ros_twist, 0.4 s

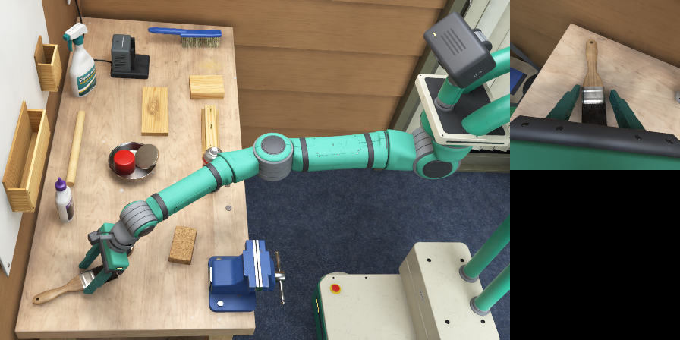R 977 198 900, 51 14 -85, 27 -96 1, 68. Camera 764 946 2319, -15 -62 -77, -99 7 13

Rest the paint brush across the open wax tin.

twist: {linear: {x: 0.000, y: 0.000, z: 0.000}, angular: {x: 0.00, y: 0.00, z: 0.01}}
gripper: {position: 0.034}
